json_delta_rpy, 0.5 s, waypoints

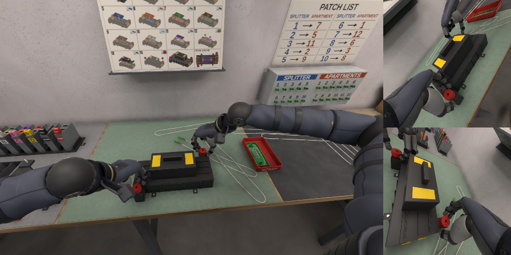R 508 -220 69, -1 -1 -100, 78 62 -1, 31, tips 14 24 124, 24 70 125, 6 70 125, -9 41 61, -22 39 57. L 437 40 69, 0 0 -100, -76 66 0, 31, tips 15 -24 124, 24 -70 125, 6 -70 125, -9 -40 63, -22 -39 57. Base. Head -20 39. Camera 132 -30 519, 73 -27 -63, -35 -94 0

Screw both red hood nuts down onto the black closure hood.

{"right": {"position": {"x": -0.4, "y": -0.2, "z": 0.0}, "rotation": {"roll": 0.4, "pitch": -0.2, "yaw": 48.6}, "grip": 0.23, "thumb": {"thumb_x": 1.0, "thumb_y": 3.9, "thumb_z": 0.0}, "index": {"index_x": -0.2, "index_y": -5.0, "index_z": 0.0}, "middle": {"middle_x": 0.2, "middle_y": -5.0, "middle_z": 0.2}, "ring": {"ring_x": -0.5, "ring_y": -0.1, "ring_z": 4.9}, "little": {"little_x": 0.9, "little_y": 0.0, "little_z": 3.0}}, "left": {"position": {"x": -1.3, "y": -1.2, "z": -0.5}, "rotation": {"roll": 0.3, "pitch": 0.0, "yaw": 48.8}, "grip": 0.24, "thumb": {"thumb_x": 0.0, "thumb_y": -3.5, "thumb_z": 0.0}, "index": {"index_x": 0.0, "index_y": 4.0, "index_z": 0.0}, "middle": {"middle_x": 0.0, "middle_y": 5.0, "middle_z": 0.0}, "ring": {"ring_x": -0.5, "ring_y": 0.0, "ring_z": 2.6}, "little": {"little_x": 0.9, "little_y": 0.0, "little_z": 2.4}}, "base": {"forward": -0.2, "left": 0.0, "turn_left": 0.0}}
